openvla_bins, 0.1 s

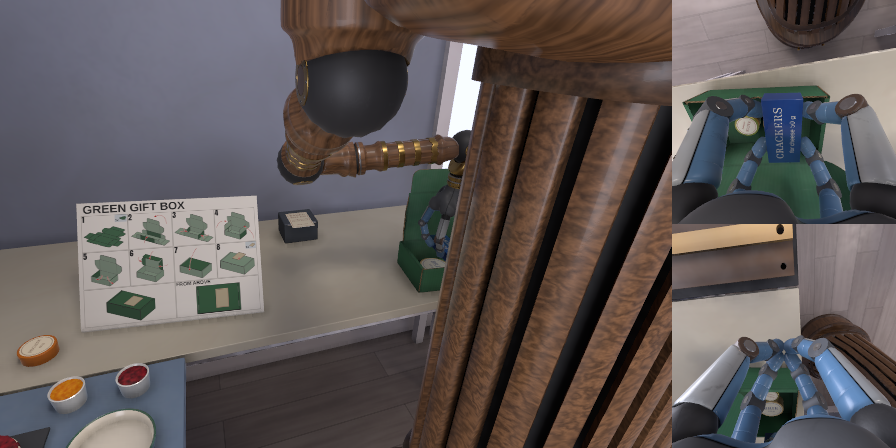R 628 28 1127, -4 90 44, -52 35 -78, 6, tips 0 -13 179, 13 0 179, 0 13 179, -13 0 179. L 311 61 1053, -5 90 43, -57 33 -76, 66, tips 0 43 178, 45 -3 178, 3 -43 177, -42 3 177. Base. Camera 632, 4 -90 -44

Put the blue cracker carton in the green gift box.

128 128 128 128 128 128 5 128 128 128 128 128 128 128 128 128 128 128 128 127 126 136 127 125 127 67 128 128 128 128 128 128 128 128 128 128 128 128 128 128 128
